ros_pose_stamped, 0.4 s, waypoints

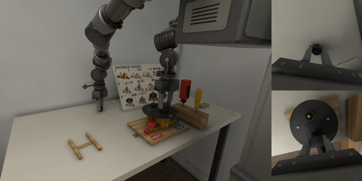R 271 60 134, 0 0 -100, 4 -100 0, 40. L 613 267 20, 0 0 -100, 77 -64 0, 29. Base. Camera -203 495 386, 83 -48 -29, -49 -87 4
right_pose: {position: {x: 0.2712, y: 0.0597, z: 0.1339}, orientation: {x: 1.000, y: 0.022, z: 0.000, w: 0.001}}
right_gripper: {position: 0.0399}
left_pose: {position: {x: 0.6129, y: 0.2667, z: 0.0201}, orientation: {x: 0.906, y: 0.424, z: 0.000, w: 0.002}}
left_gripper: {position: 0.0293}
base: {forward: 0.0000, left: 0.0000, turn_left: 0.000}

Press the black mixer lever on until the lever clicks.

right_pose: {position: {x: 0.2715, y: 0.0594, z: 0.1423}, orientation: {x: 1.000, y: 0.022, z: 0.001, w: 0.000}}
right_gripper: {position: 0.0499}
left_pose: {position: {x: 0.6110, y: 0.2655, z: 0.0279}, orientation: {x: 0.905, y: 0.424, z: 0.000, w: 0.002}}
left_gripper: {position: 0.0201}
base: {forward: 0.0002, left: 0.0000, turn_left: 0.000}
